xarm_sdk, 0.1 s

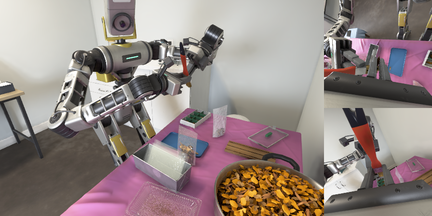R 449 -31 326, 6 100 -7, 96 -7 -25, 25. L 417 10 307, -24 -60 -76, -10 79 -60, 8. Base. Camera 845 -591 520, -62 66 -42, 74 67 -4
right.set_servo_cartesian([449.1, -31.1, 326.2, -105.5, -74.9, 11.6])
right.set_gripper_position(192)
left.set_servo_cartesian([416.9, 9.7, 306.8, -141.6, -14.6, 175.6])
left.set_gripper_position(62)
base.move(0.0, 0.0, 0.0)

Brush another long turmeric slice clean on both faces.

right.set_servo_cartesian([448.4, -29.9, 324.2, -105.3, -74.8, 11.5])
right.set_gripper_position(117)
left.set_servo_cartesian([417.0, 9.9, 306.8, -141.6, -14.6, 175.6])
left.set_gripper_position(58)
base.move(0.1, 0.0, 0.0)
